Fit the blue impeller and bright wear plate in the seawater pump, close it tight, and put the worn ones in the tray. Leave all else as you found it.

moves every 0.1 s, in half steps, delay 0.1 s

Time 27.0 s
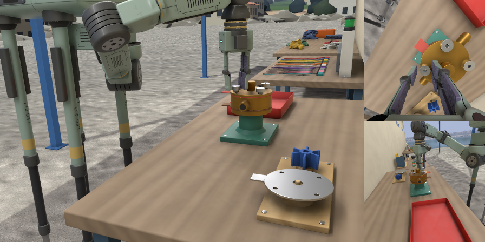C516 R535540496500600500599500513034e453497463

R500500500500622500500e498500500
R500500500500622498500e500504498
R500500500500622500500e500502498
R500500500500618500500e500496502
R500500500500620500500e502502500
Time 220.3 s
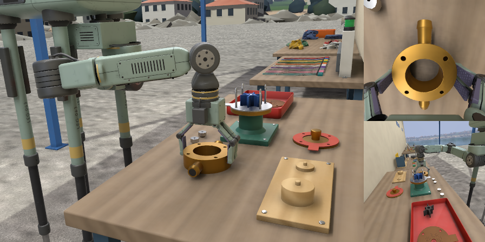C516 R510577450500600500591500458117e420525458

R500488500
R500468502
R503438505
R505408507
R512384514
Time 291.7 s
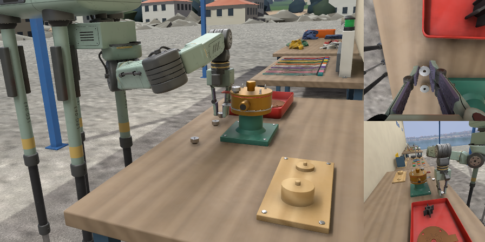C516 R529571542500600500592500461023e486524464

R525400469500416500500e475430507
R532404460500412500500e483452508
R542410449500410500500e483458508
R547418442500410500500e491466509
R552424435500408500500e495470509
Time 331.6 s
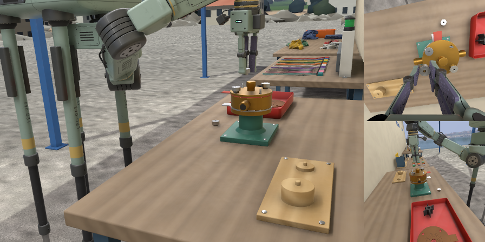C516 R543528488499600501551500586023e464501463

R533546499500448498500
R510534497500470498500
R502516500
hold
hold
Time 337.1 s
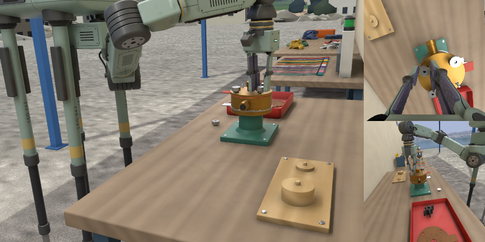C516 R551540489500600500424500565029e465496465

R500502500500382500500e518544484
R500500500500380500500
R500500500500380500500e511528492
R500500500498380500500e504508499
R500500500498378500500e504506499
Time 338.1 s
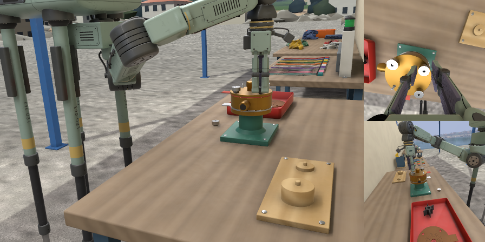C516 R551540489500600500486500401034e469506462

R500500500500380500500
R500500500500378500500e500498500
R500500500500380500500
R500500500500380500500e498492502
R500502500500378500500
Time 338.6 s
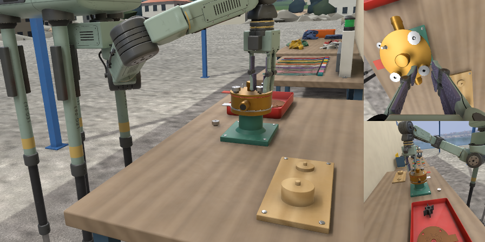C516 R551540489500600500582500443034e469506462

R500500500500380500500e498496502
R500500500500380500500e500502500
R500498498500378500500e498494502
R500500500500378500500e500498500
R500500500500378500500e498494502
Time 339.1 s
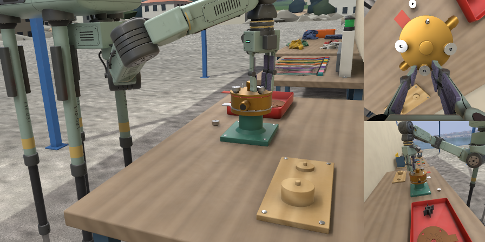C516 R551540489500600500587500549034e469506462

R500500502500380500500e500500500
R500500500500386500500
R500500500500430500500
R500500498500476500500
hold
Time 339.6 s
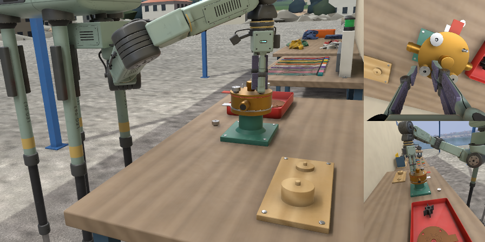C516 R551540489500600500508500600034e470508461

hold
R500502500500512500487
R500502500500528500500
R500500500500564500500
R500498500500600500500e486464510
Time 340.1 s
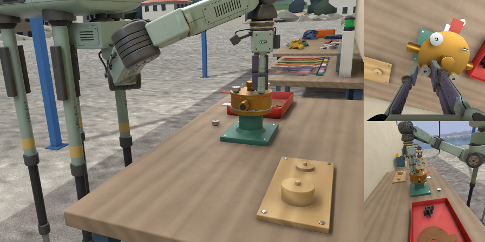C516 R551541489500600500516500599026e470508461

R500498498500618500500
R500498498498622500500
R500498498498622500496
R500498498500626500500e493482507
R501498496500622500500e500498502
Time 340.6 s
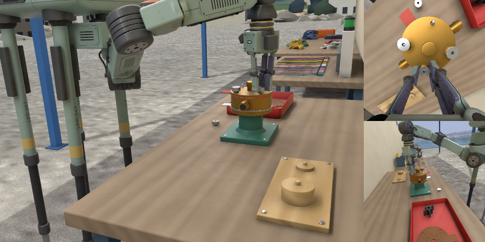C516 R551541489500600500592500538024e466498464

R501498496500622500500e500500500
R500498498498624500500e498494502
R498498498498624502500e500494502
R498498498500624502500e500502500
R499500496500622500500e498498502
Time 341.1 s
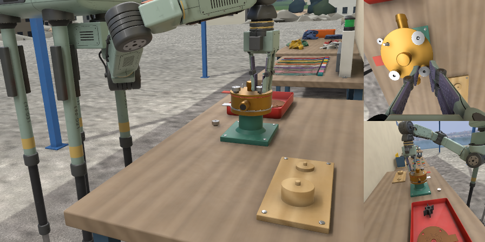C516 R551541489500600500575500434024e466497465

R498500498500622500500e500504498
R498500498500620502500e500502498
R498500498500622502500e502500500
R498500498500620500500e498496502
R498500498500624500500e498498502
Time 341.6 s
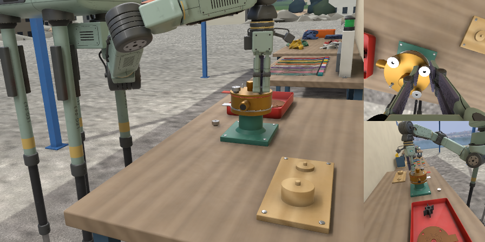C516 R552541489500600500474500403024e466498465

R498500498500624502500e502502500
R498500498500624502500e500500500
R498500498500622500500e502504498
R498500500500622500500e498494502
R498500500500620500500e500500500
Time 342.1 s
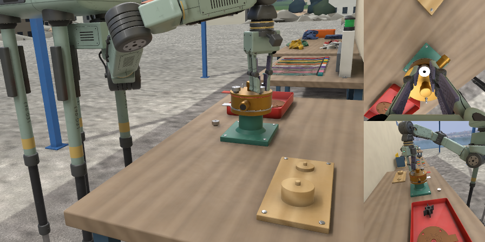C516 R551541489500600500402500483024e466498465

R498500500500620500500e499492504
R500500500500614500500
R500500498500570500500
R500500498500526500500
hold
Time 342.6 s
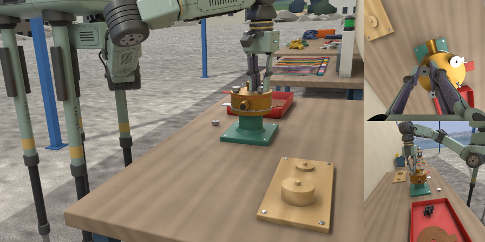C516 R551541489500600500429500571024e465494466

hold
R500500500500488500510
R500500500500472500500
R500500500500434500500
R500500500500398500500
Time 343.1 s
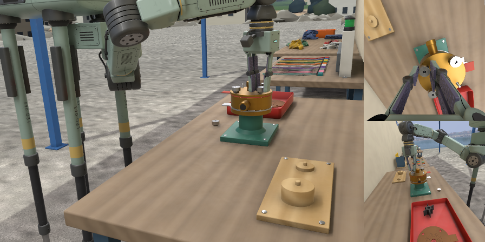C516 R551541489500600500425500566029e465495466

R502500500500382500500e519546482
R500500500500380500500
R500500500500378500500
R500500500500376500500e509522493
R500500500498380500500e504506499
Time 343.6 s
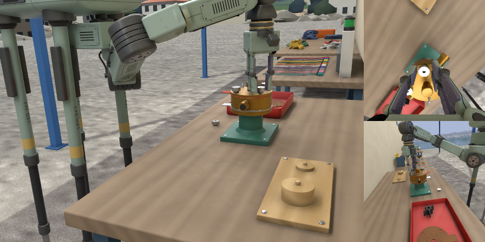C516 R551541489500600501405501470034e468505462

R500500500498378500500e502506498
R500500500500380500500e500500500
R500500500500378500500e500500500
R500500500500380500500e498496502
R500500500500380500500e500500500
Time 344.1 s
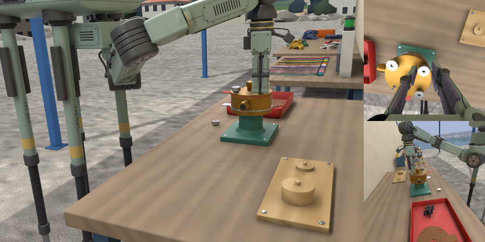C516 R551541489500600500485500401034e469506462

R500500500500380500500e498498500
R500500500500378500500e502506498
R500500500500378500500e500500500
R500500500500378500500e502502500
R500500500500376500500e498492502
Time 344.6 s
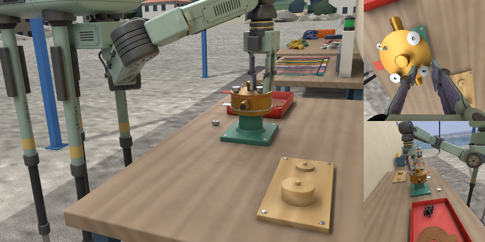C516 R551541489500600500581500442034e469507462

R500500500500378500500
R500500500500378500500e498498500
R500502500500378500500e500500500
R500500500500380500500e495490503
R500500500500378500500e500500500
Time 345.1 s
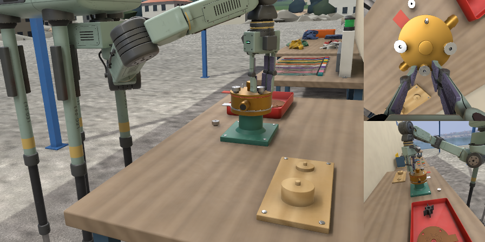C516 R551541489500600500588500548034e469506462

R500500500500378500500e500506498
R500500500500386500500e500500500
R500500500500428500500
hold
R500500500500496500500
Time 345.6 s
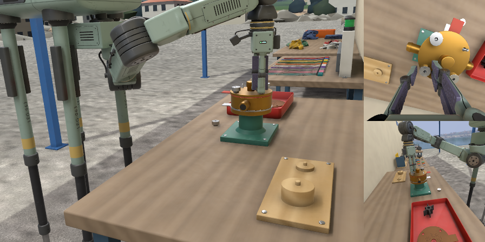C516 R551541489500600500510500599034e469506462

hold
R500500500500502500486
R500500500500512500500
R500500500500528500500
R500500500500564500500
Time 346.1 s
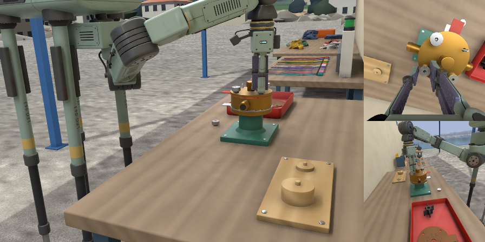C516 R551541489500600500514500599024e469506462

R500500498500600500500
R500500498500618500500e484454516
R500500498500624500500
R500500498498624500500e493480507
R498500498498622502500e500496502
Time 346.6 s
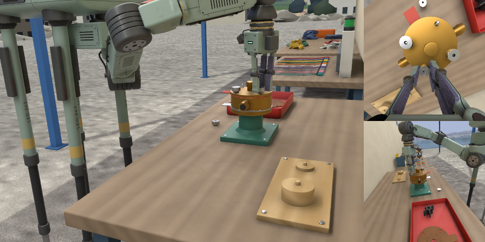C516 R551541489500600501588499547024e466498465

R500500498500622502500e502502500
R498500498500622500500e502504498
R498500498500622500500e500500500
R498500498500620500500e500498500
R500500498500620502500e500496502
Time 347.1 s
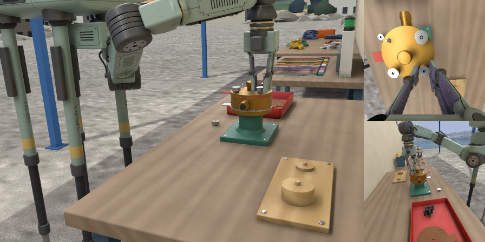C516 R551541489500600500581500441024e466498464

R500500498500620502500e502502500
R498500498500622500500e497494504
R498500498500620500500e498500500
R498500498500622502500e500498500
R500500498500622502500e502502498
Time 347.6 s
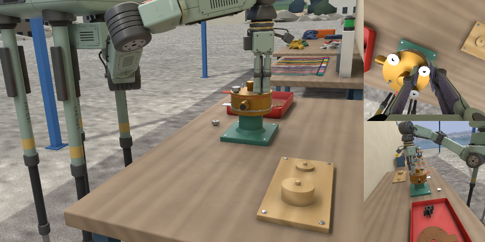C516 R551541489500600500484501401024e466497465

R500500498500624502500e502504498
R500500498500622500500e500502500
R498500498500620500500e500504498
R498500498500620502500e500496502
R500500498500622502500e500500500
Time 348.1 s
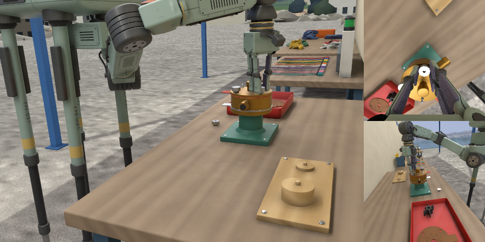C516 R551541489500600501402500482024e466498464

R500500498498622502500e499492504
R500500498498620502500e497490504
R498500498500612500500e498494502
R498500498500574500500
R500500498500530500500
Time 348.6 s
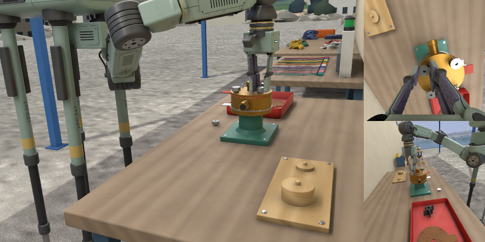C516 R551541489500600500430500571024e465496465

hold
hold
R500500498500488500510
R500500498500470500509
R500500500500434500500
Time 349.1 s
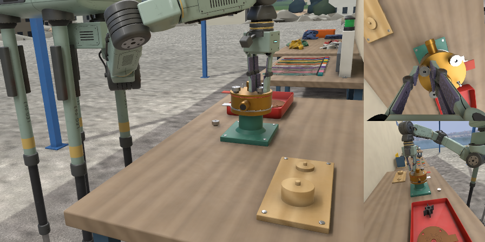C516 R551541488500600500428500569028e465496465

R500500502500398500500e514538486
R500500500498380500500
R500500500500378500500
R500500500500378500500e511526493
R500502500500380500500e504508499
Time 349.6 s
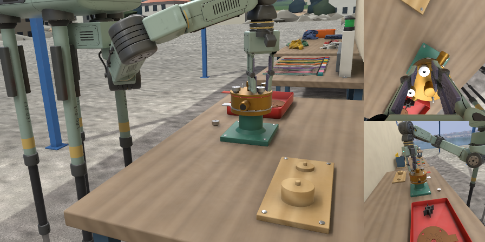C516 R551541489500600501402500482033e468505462

R500500500500376500500e502500500
R500500500500378500500e500498500
R500500500500378500500
R500500500500380500500e500500500
R500500500500380500500e496500499
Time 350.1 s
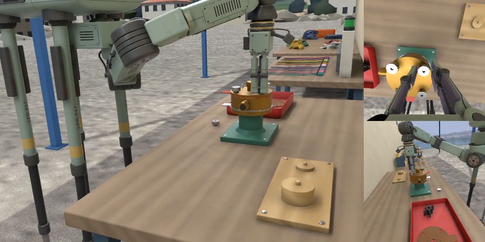C516 R551541489500600501474500403033e470507462

R498500500500378500500e496494501
R500500500500378500500e500500500
R500500500500376500500e496494501
R500500500500376498500
R500500500500380500500e498498500
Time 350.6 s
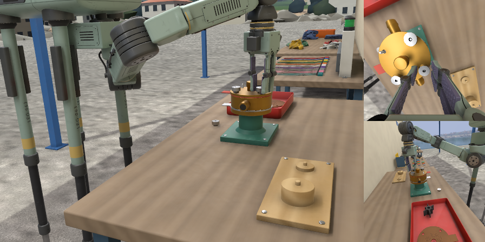C516 R551541489500600500576500435033e469506462

R502500500500378500500e502500500
R500498500500378500500e498494502
R500500500500378500500e500502500
R500500498500378500500e498494502
R500500500500380500500e500502500
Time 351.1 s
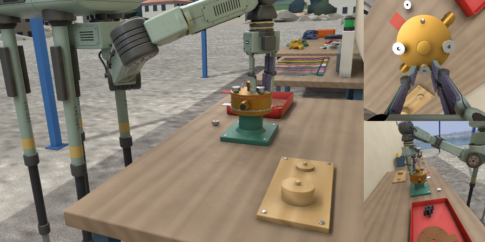C516 R551541489500600500592500539033e469506462

R500500500500378500500e500498500
R500500502500378500500e502500500
R500500500500386500500
R500500500500428500500
R500502498500472500500
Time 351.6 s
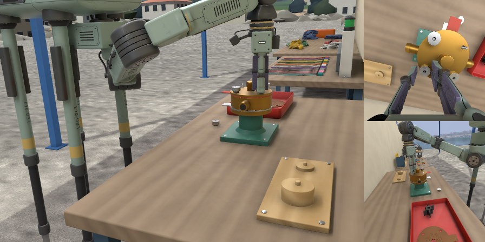C516 R551541489500600500511500599033e470507461

R500500500
hold
R500500500500502500487
R500500500500512500500
R500500500500528500500
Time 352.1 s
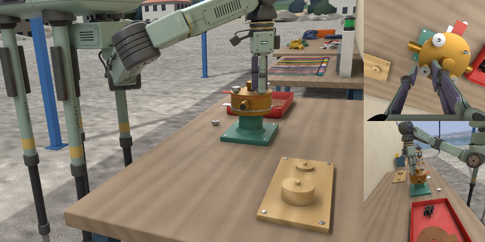C516 R551541489500600500509500600027e470508461

R500500500500564500500
R500500498500600500500
R500500498500618502500e484460512
R500500498500624502495
R498500498500624500500
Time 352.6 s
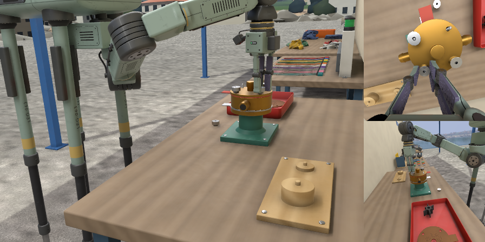C516 R551541489500600501574500567024e468503463

R498500498498622500500e493482507
R498500498498622502500e497488506
R500500498500622502500e500496502
R500500498500624500500e500500500
R500500498500624502500e502500500
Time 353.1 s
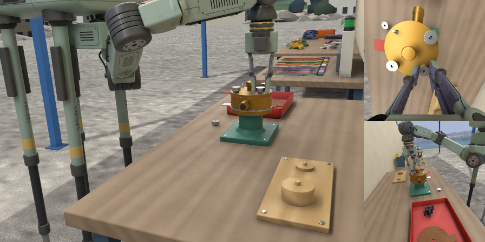C516 R551541489500600501593500463024e466498465

R498500498500624502500e502504498
R498500498500620500500e500498500
R498500498500622500500e500500500
R500500498500622502500e500496502
R500500498500624502500e502504498
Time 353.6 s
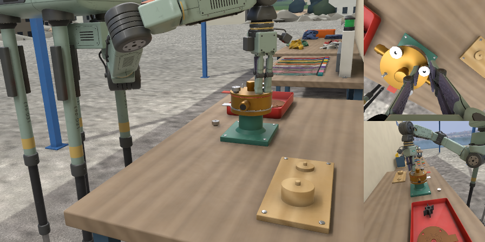C516 R551541489500600501506501400024e466498464

R500500498500620500500e500500500
R498500498498622500500e500502500
R498500498500624502500e500496502
R500500498500624502500e500498500
R500500498500624502500e502502498
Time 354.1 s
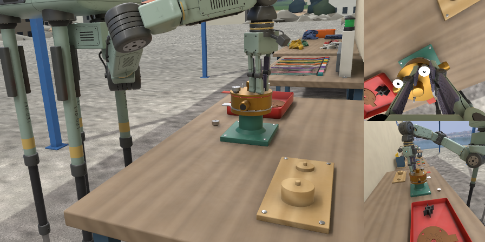C516 R551541489500600501413500450024e466498465

R500500498498622500500e500500500
R500500498498622502500e500498502
R498500498500622502500e499494504
R498500498500612500500
R498500498500574500500
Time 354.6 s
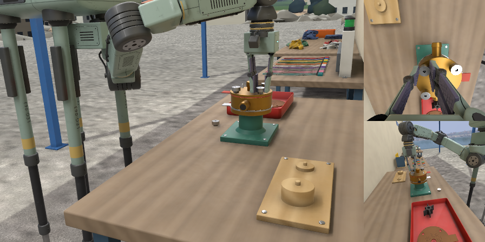C516 R551541489500600500417500556024e466497465

hold
hold
hold
R500500498500490502510
R500500498500472500500
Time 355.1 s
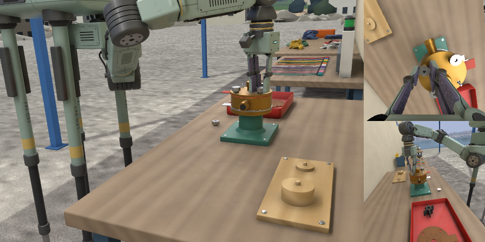C516 R551541489500600500429500571025e465495466

R500500498500434500500
R500500500498398500500e512540484
R500500502500382500500
R500502500500380500500
R500500500500382500500
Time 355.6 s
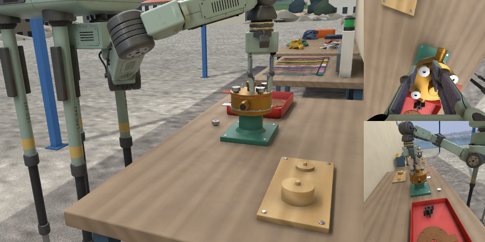C516 R551541489500600500400500503034e467502463

R500500502500380500500e509522493
R500500500500380500500e506506499
R500500500500378500500e500496502
R500500500500380500500e498500500
R500500500500378500500e496498499
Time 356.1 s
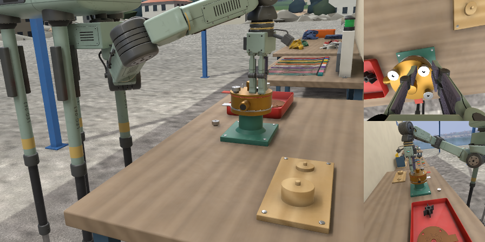C516 R551541489500600500453500412034e469506462

R500500500500380500500e500498500
R500500500500378500500e500506498
R500500500500376500500e500502500
R500500500500378500500e498500500
R500500500500378500500e498494502
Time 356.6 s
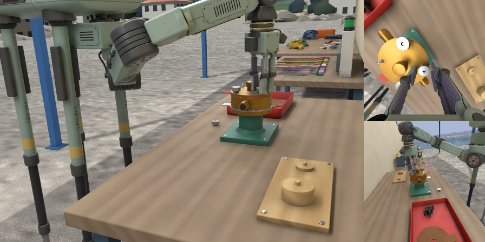C516 R551541489500600500559500419034e469507462

R500500500500380500500
R500500500500380500500e498500500
R500500500500380500500e500500500
R500500500500380500500e496492501
R502502500502380500500
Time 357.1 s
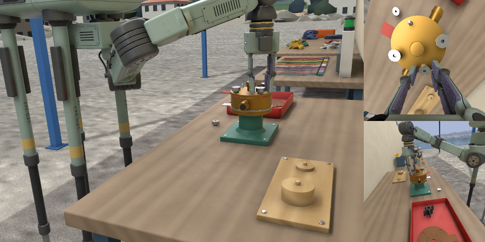C516 R551541489500600500596500527034e469506462

R500500498500378500500e500498500
R500500500500380500500e498500500
R498498500500382500500e498500500
R500500500500386500500e502496502
R500500500500428500500
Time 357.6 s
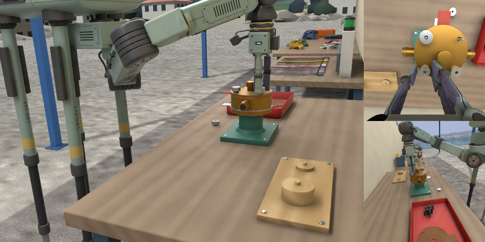C516 R551541489500600500529500596034e469507461

R500500500500474500500
hold
R500500500500500500500
R500500500500502500478
R500500500500512500500
R500500500500526500500
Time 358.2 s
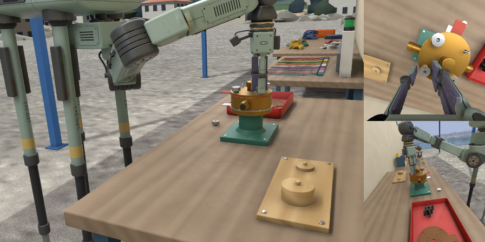C516 R551541489500600500508500600033e469507462

R500500500500560500500
R500500500500592500500
R500500500500606500500e486458514
R500500500500610500500
R500500500500610502500e493478509
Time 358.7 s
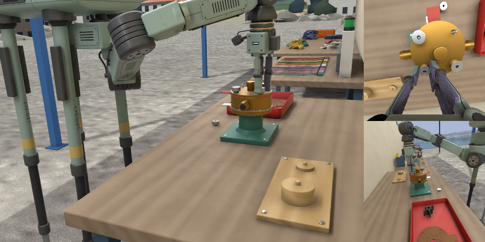C516 R551541489500600500564500577023e467501463

R500500500500612502500e499492504
R500500500500610500500e502502498
R500500500498612500500e502500500
R500500500500610502500e504502501
R502500500500608502500e502498502
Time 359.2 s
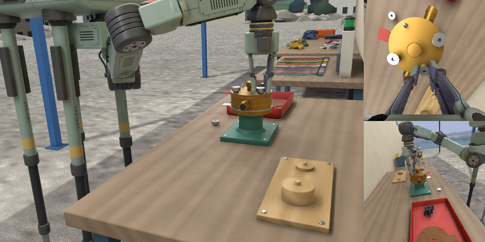C516 R551541489500600500599500486023e466498464

R502500500500610500500e499492504
R502500498500608500500e500498500
R502500498500610500500e500496502
R502500498500604500500e502504498
R502500498500580500500
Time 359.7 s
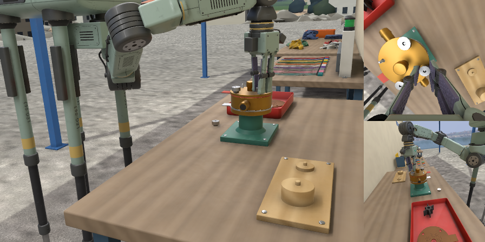C516 R551541489500600500533500406023e466498465

R502500498500550500500
R500500498500536500500
R500500498500534500500e503508496
R500500498500532500500e507522491
R500500498500532500500
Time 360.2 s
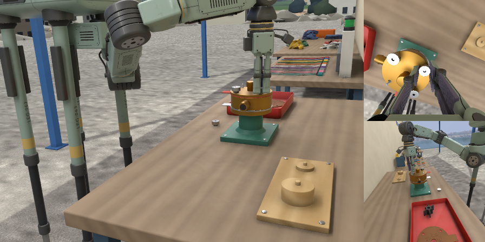C516 R551541489500600500492500400023e466497465

R500500498500532500500
R500500498500532500500
R500500498500532500500
R500500498500532500500
R500500498500532500500e503508496
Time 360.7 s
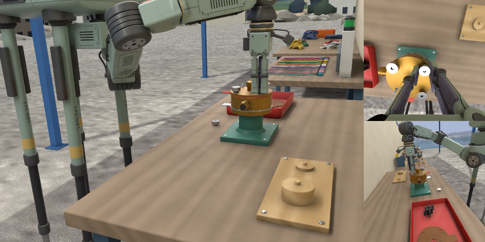C516 R551541489500600500463500407023e466497465

R500500498500532500500e507520491
R500500498500532500500
R500500498500532500500
R500500498500532500500
R500500498500532500500
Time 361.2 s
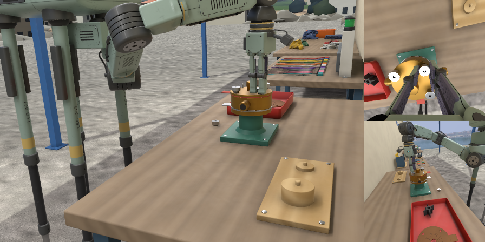C516 R551541489500600500437500422023e466498465

R500500498500534500500e502508498
R500500498500532500500e507524491
R500500498500524500500
R500500500500494500500e498494502
hold
